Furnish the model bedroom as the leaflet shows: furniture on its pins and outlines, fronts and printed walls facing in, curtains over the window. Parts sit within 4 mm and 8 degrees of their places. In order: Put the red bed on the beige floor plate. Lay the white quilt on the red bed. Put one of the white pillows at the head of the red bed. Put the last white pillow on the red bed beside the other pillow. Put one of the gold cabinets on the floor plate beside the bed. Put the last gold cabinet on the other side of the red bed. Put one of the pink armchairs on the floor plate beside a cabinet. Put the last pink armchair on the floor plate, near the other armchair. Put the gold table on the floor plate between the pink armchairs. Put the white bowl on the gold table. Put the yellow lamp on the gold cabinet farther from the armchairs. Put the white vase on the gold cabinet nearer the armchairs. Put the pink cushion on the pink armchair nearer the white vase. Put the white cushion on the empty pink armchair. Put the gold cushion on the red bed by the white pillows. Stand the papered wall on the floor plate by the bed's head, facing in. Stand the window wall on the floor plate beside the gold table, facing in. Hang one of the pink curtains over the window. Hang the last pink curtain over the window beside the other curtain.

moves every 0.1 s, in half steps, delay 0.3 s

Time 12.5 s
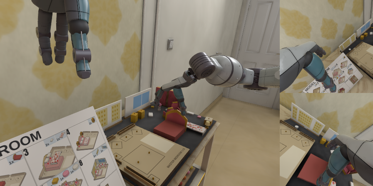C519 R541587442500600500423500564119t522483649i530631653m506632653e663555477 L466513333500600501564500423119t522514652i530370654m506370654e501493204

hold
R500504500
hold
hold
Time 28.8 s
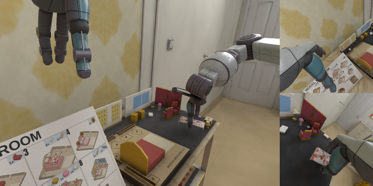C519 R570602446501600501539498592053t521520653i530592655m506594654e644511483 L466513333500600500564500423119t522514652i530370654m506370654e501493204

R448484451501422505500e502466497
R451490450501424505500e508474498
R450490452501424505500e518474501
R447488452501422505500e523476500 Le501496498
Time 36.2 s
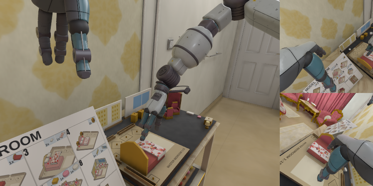C519 R516596407487599491445485418079t522492654i523626654m508556608e607464461 L466513333500600500564500423119t522514652i530370654m506370654e501493204

R500492507t500508502i500497501
R500474519502496501500t500512502i499494502
R502466536503494502500t500515501i499491501e521474496
R506474550504490500500t500511500i500490501e529494510
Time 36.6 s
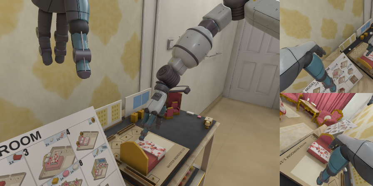C519 R516596407487599491445485418085t521486652i522629653m508555593e607464461 L466513333500600500564500423119t522514652i530370654m506370654e501493204

R508492561504488500500t500509500i500490500e532518524
R505504566503488502500t500509500e533532531
R506510564503490502500t500509498i500494499e535536532
R506512564505490503500t501510492i500493499e534546534
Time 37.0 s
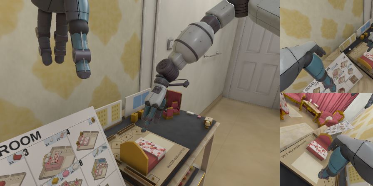C519 R517591415486599492450486415062t521503654i521617656m508555593e611461462 L466513332500600501564500423119t522514652i530370654m506370654e501493204

R507514562506488501500t502510486i500490496e534550534
R506512561506488501500t502510483i501490490e534556534
R506512561503490502500t501505490i502490486e533556531
R506514564503490502500t500502494i501496492e534558529
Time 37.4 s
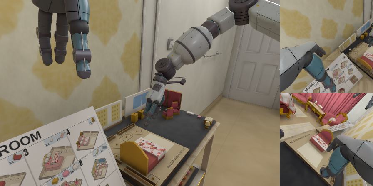C519 R518592428484599494457488410045t522516649i521607654m508555593e618469468 L466513333500600500564500423119t522514652i530370654m506370654e501493204

R506514564505490503500i501496492e535560528
R507514562505488503500t500502498i500499501m500500499e531564525
R507514562505488503500t500500499i500500499m500499500e522548518
R505512563505490503500t500500502i500500499
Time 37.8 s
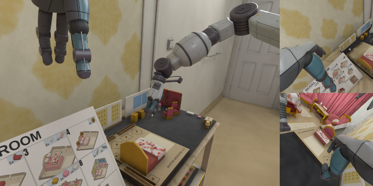C519 R519595441483599495465490407032t524523635i523596642m508555593e625480475 L466513333500600501564500423119t522514652i530370654m506370654e501493204

R506512561505490503500t500503501i501495497m500500498e507530509
R507516560503488502500t500507500i501491497m500499496e512544512
R506514561503488502500t500499500i500501499m500501500e509542508
R506516564503490502500t501500500i500501500m500500501
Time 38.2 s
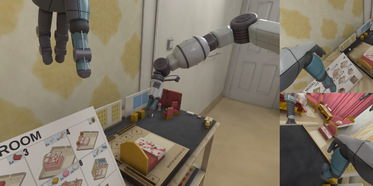C519 R520597454481598497472492404031t523523635i524594639m508554593e630490479 L466513333500600500564500423119t522514652i530370654m506370654e501493204

R505512566504490505500t501496500i500504499m500501503
R508520561504488505500t500498499
R506522561505488503500m500500501
R505526563505488503500
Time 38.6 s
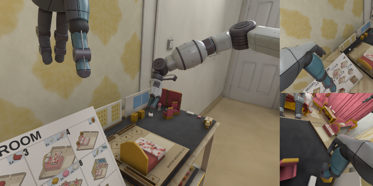C519 R521600467479598497481493402027t524525635i524592638m508554592e632498480 L466513333500600500564500423119t522514652i530370654m506370654e501493204

R504538556503490502500
R505546542503492502500
R504544525
R500524512
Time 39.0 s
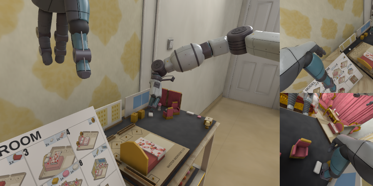C519 R522605479476597498489495401030t524524634i524593637m508554593e630505481 L466513333500600500564500423119t522514652i530370654m506370654e501493204

R499506502502500501500
hold
hold
R502510501
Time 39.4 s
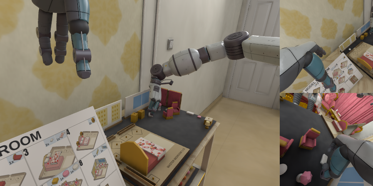C519 R523612484476597498492496400030t524524634i524593637m508554593e628511481 L466513333500600500564500423119t522514652i530370654m506370654e501493204

R503522502
R503528502
R502524501
R500514500
